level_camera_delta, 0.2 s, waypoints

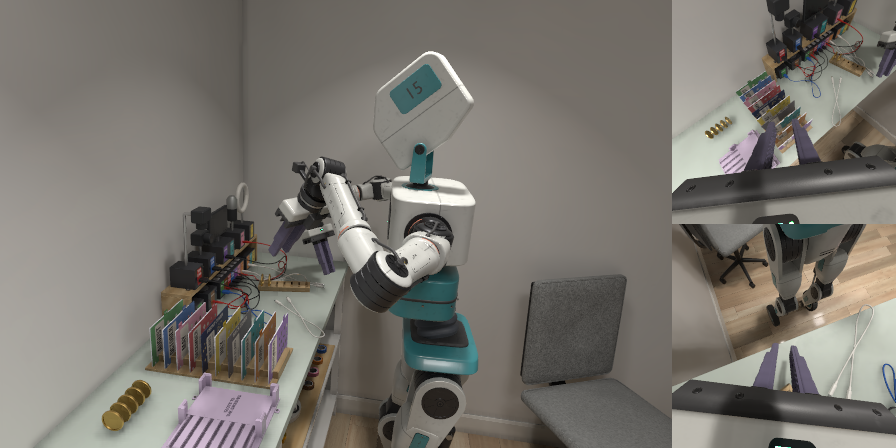R 9 666 1606, 34 90 -28, -64 0 -77, 21. L -117 398 1088, -43 82 38, 67 0 75, 30. Base. Camera 767, 2 29 96, 100 -5 0

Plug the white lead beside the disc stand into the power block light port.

R502507524498483496500 L500500500 B500500500
